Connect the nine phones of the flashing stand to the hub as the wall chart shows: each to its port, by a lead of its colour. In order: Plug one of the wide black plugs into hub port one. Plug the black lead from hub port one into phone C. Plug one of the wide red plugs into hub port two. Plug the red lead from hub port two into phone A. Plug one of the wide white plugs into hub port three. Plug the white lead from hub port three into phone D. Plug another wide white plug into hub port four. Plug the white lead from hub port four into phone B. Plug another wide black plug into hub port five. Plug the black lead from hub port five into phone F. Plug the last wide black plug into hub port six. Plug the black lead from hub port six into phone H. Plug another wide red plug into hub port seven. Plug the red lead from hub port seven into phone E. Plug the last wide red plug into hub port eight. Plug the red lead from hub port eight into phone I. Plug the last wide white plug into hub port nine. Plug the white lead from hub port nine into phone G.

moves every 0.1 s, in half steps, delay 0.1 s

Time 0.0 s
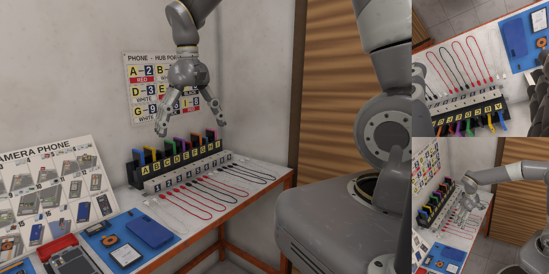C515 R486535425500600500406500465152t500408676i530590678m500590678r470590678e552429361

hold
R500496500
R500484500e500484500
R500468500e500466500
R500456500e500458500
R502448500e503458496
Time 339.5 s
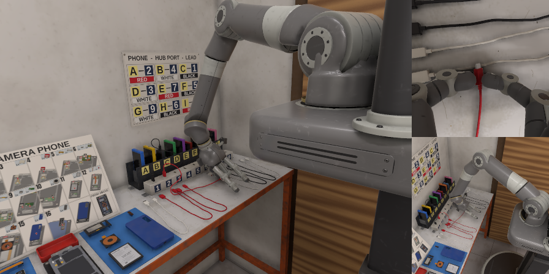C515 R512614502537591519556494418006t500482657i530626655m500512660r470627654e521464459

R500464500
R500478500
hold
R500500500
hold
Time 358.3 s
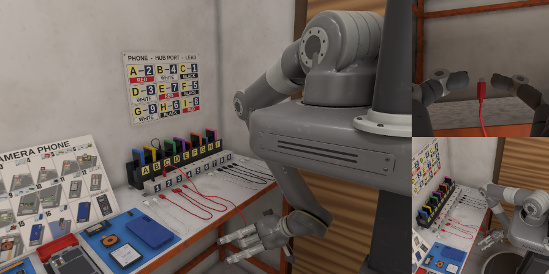C515 R529644439444562555424488436026t500474657i530624658m500523658r470623659e535529460

R510476495499472486500t500502500i500502498m500497500r500500501
R508476498499470486500t500499501i500504496m500503502r500503498
R508476498499468486500
R510476499501468487500e433478476
R508476498500468488500
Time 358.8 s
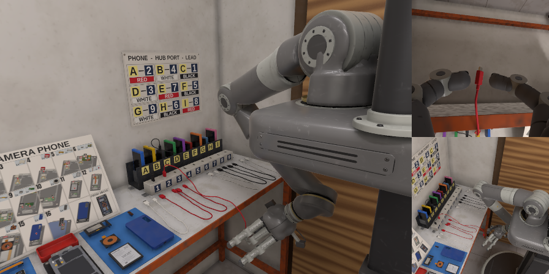C515 R532639437440570539442496418025t500474658i530624657m500523659r470625657e520522457

R505480499501474491500
R504488500501482494500
R503494499
hold
hold
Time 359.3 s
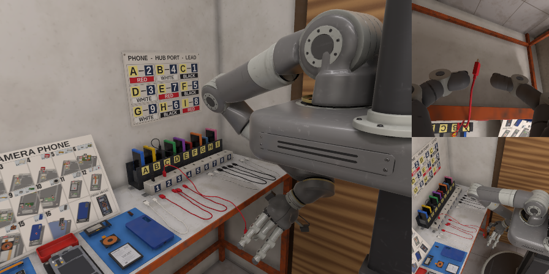C515 R534634437439574526460500408026t500474658i530625657m500523660r470625657e509518452

R497498501498506499500
R493498500498514499500
R487496502499524497500
R486496501498530496500
R486494501498534496500
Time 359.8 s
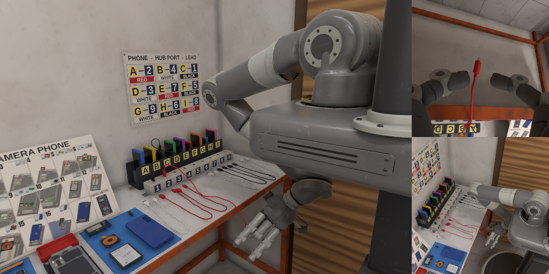C515 R532634437443575532451500413026t500474658i530625657m500524660r470625657e509516453

R486494501499532497500
R487496502500526500500
R493498500500518500500
R496498500
hold
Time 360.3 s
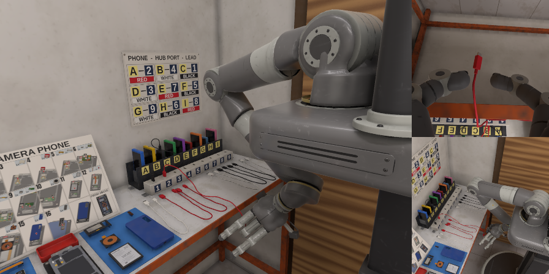C515 R529633437454577545429500429026t500474658i530625657m500524660r470625657e511510456

R499500502500500500500
hold
hold
R503500499497494501500
R506500501495486501500
R508500502493476503500
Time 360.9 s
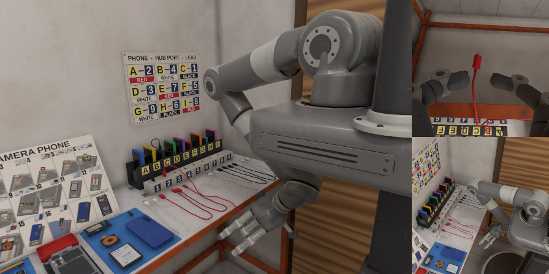C515 R529633437454577544430499428026t500474658i530625657m500524660r470625657e511510455

R510500503493470503500
R510500503492468505500
R509500505492466505500
R507500509492466505500
R503500514491466504500e481514481
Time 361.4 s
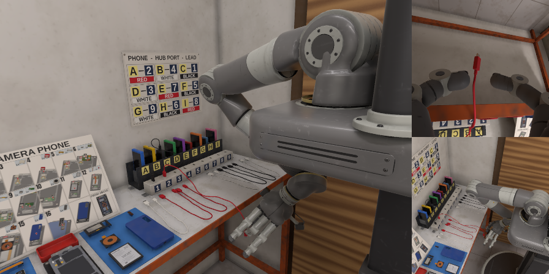C515 R531633438441577524453492412026t500474658i530625657m500524660r470625657e507512453

R502502515491466504500e481516481
R501502514492468505500
R502500513495476504500
R501500510496484502500
R500500504497492501500
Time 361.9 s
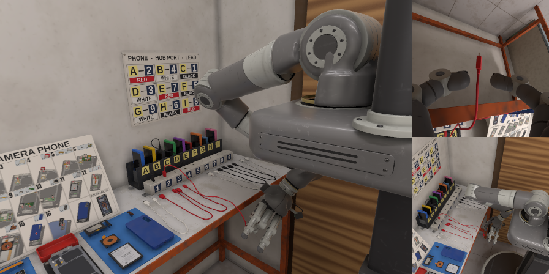C515 R532633441434575499482483403026t500474658i530625657m500524660r470625657e503515449

hold
hold
R500508500502498501500
R496516500
R491522499
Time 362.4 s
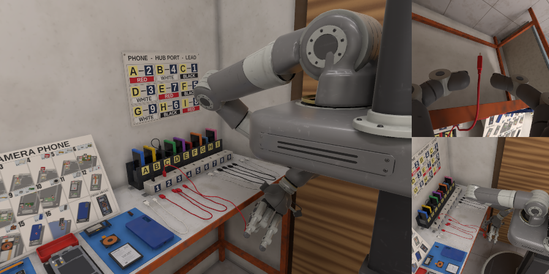C515 R532633442434575496486482403026t500474658i530625657m500524660r470625657e503516449

R487524499
R482518499500498500500
R482508499
R487502499
R491500499
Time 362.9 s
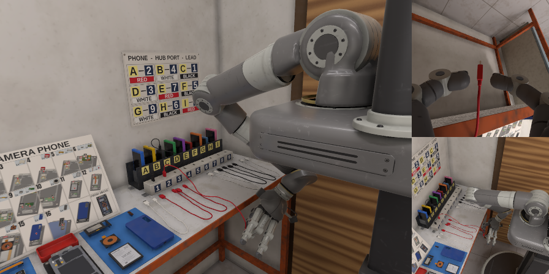C515 R528638441434575495488482402026t500474658i530625657m500524660r470625657e502519447

hold
hold
hold
Rt500506500m500496500
hold
Rm500496500
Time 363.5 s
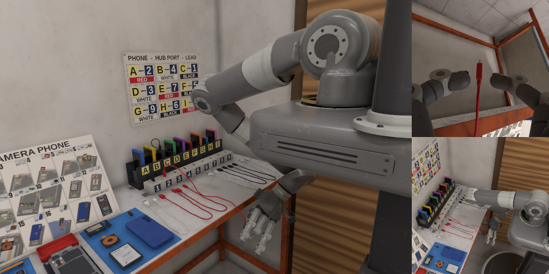C515 R527638441434575495487483402023t500476658i530625657m500522660r470625657e501518446

Rt500504500m500496500
Rm500496500
Rt500502500m500496500
Rt500503500m500496501
Rt500504500m500496501
Rt500504500m500495500
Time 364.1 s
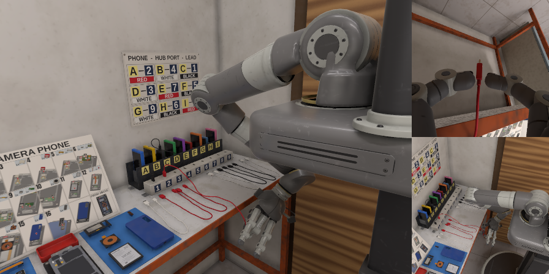C515 R527638441434575495487483402011t500481658i530625657m500516660r470625657e501518446

Rt500504500m500495500
Rt500504500m500495500
Rt500502498i500499501m500496497r500499501
Rt500506495i500494505m500488492r500496503
Rt500511492i500493506m500480486r500492507
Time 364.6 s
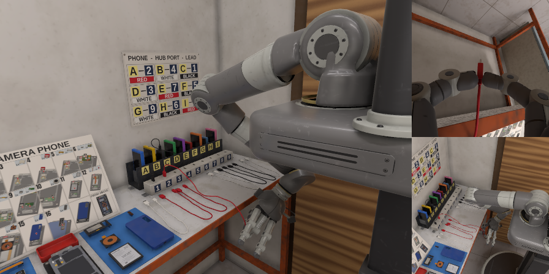C515 R527638441434575495487483402004t500485659i530625657m500512661r470625657e501518446

Rt500512492i500492506m500480486r500492507
Rt500513493i500492506m500479487r500492506
Ri500492506r500492506
Ri500492505r500492505
Ri500492505r500492505
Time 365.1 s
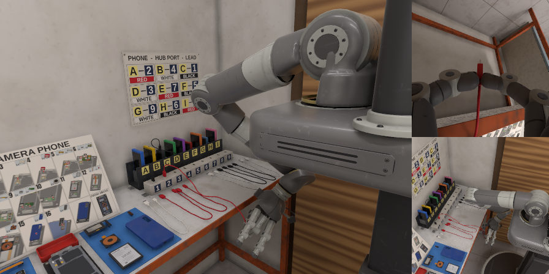C515 R527638441434575495487483402001t500486657i530614665m500511659r470613666e501518446

Ri500512491m500478486r500510492
Ri500512491
Ri500512491
Ri500508493r500510492
Ri500505496
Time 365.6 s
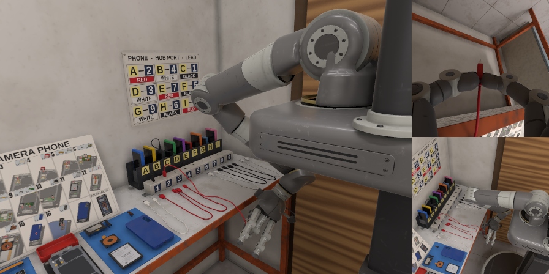C515 R527638441434575495487483402001t500486657i530620660m500511660r470620661e501518446

hold
Ri500502498
hold
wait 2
R500490500
R500476500
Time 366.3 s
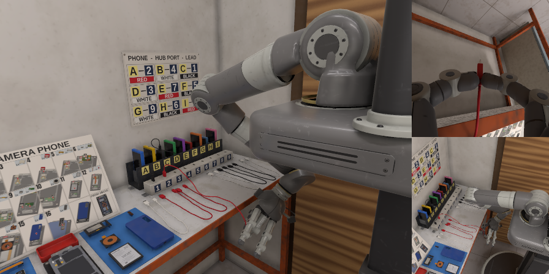C515 R527638441434575495487483402001t500486657i530626655m500511660r470626656e501518446

R500458500e488470500
R500440500e486458501
R500424500e486444503
R500414500e485432502
R495410504e481428496
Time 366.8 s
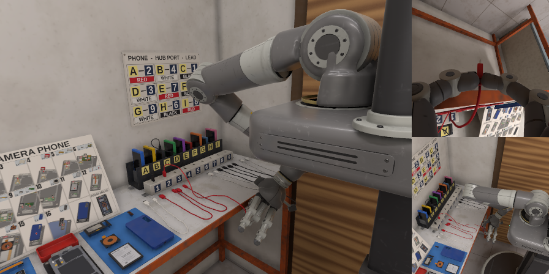C515 R527625441434575495487483402001t500486657i530626655m500511660r470626656e498508447

R487412506500502500500
R475418511502504501500
R464422518502506501500
R454426526501508498500
R445430530501510498500e461414441
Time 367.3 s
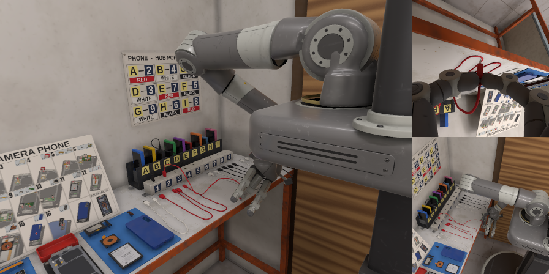C515 R522601444434576499484484403001t500486657i530626655m500511660r470626656e491485442

R439434531501512498500e462420431
R437438535503512499500
R434442535504512498500
R432444536504514498500
R429446537504514498500e480438413
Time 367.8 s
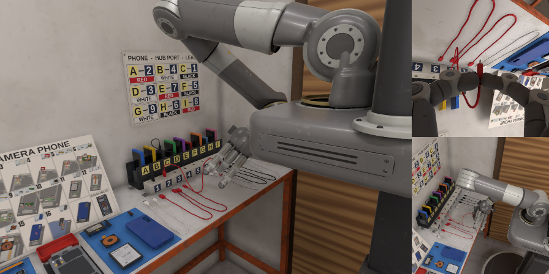C515 R505583454437577507473486405001t500486657i530626655m500511660r470626656e481462422

R427448540504514498500e483448413
R427452540504514498500e488454416
R427454540505516499500e494462421
R427458540505516499500e495470427
R424462541504514498500e495480434
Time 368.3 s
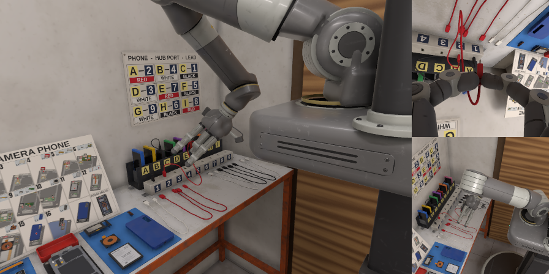C515 R485569465440578518459490409001t500486657i530626655m500511660r470626656e477447398

R424466541503514499500e494488440
R423470543505516499500
R421474541505516499500
R419476542505516499500
R417482546507518500500e488516465
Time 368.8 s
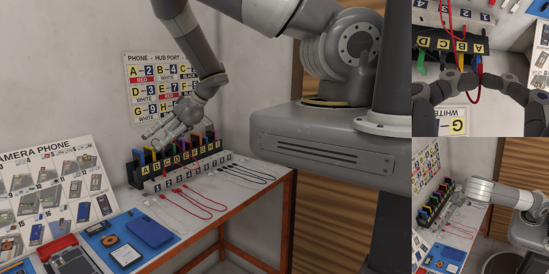C515 R463559477445579529446493416001t500486657i530626655m500511660r470626656e476444383

R414488546507518500500e484526472
R412496545505516499500e483532483
R417504546504516500500e481538493
R424514545506514501500
R433522541504512500500
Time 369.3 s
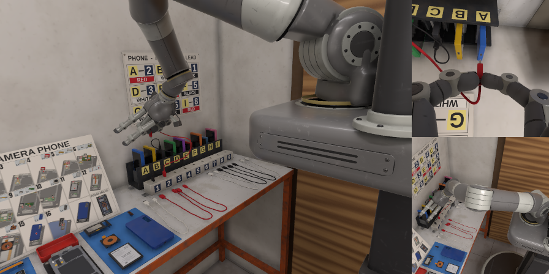C515 R439557490451577541433497426001t500486657i530626655m500511660r470626656e472451378

R447528538504508500500
R458532535e485546521
R469534528502502501500
R479534523
R487530518
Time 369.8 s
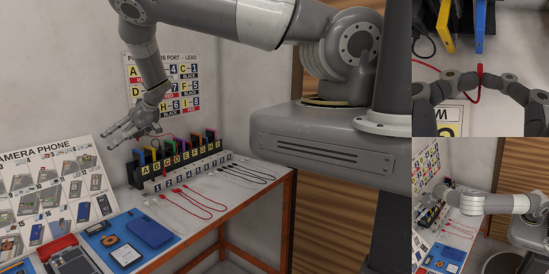C515 R424564500454576546428499430001t500486657i530626655m500511660r470626656e468462384

R492524514
R494516506
R498510503
hold
hold
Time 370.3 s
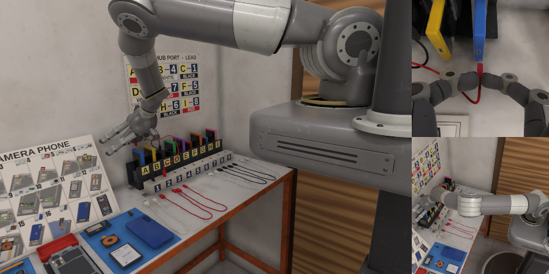C515 R422570503454576546428499430001t500486657i530626655m500511660r470626656e467467387

hold
hold
hold
hold
R502506501
